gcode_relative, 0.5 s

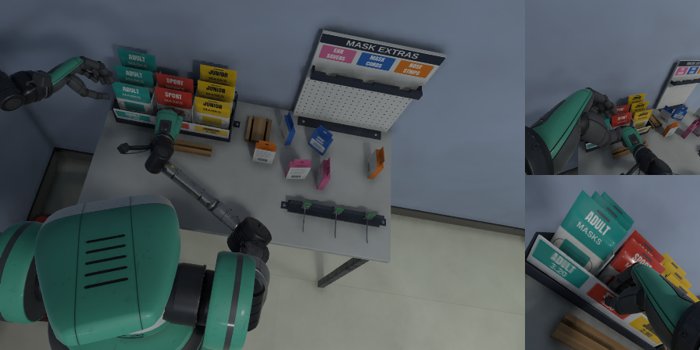R 597 62 870, 52 0 -86, 86 5 51, 0, tips 15 39 125, 22 54 125, 4 54 125, -13 54 122, -28 57 109. L 494 166 1163, 10 -70 -71, -99 1 -16, 26, tips 15 -26 125, 21 -67 125, 4 -67 125, -13 -68 122, -28 -70 109. Base. Camera -65 -170 2043, 41 -7 -91, 12 -98 13

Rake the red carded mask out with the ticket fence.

T1 G91 G1 X-33.9 Y-4.0 Z37.7 A2.1 B-0.1 C0.1 S0.0
T1 M100 (index) -0.9 -1.0 -1.0
T1 M100 (ring) 0.1 1.2 -0.1
T2 G91 G1 X0.0 Y0.0 Z0.0 A0.0 B0.0 C0.0 S25.8
